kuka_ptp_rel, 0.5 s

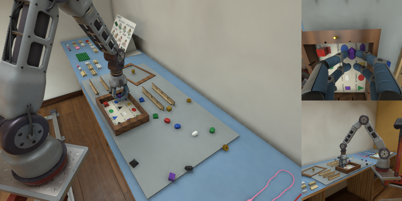R joints 18 30 120 1 31 28, 749 -144 820, -1 1 -100, 69 -73 -1, 16, tips 18 -15 147, 18 17 147, -18 11 145, -18 -9 145. Torso joints 345. Base. Camera 53 -458 1402, 76 15 -63, 19 -98 0

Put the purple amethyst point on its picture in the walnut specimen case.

PTP_REL {A1 -0.07, A2 1.22, A3 0.19, A4 0.04, A5 -1.40, A6 0.02}
GRIP(1.5)
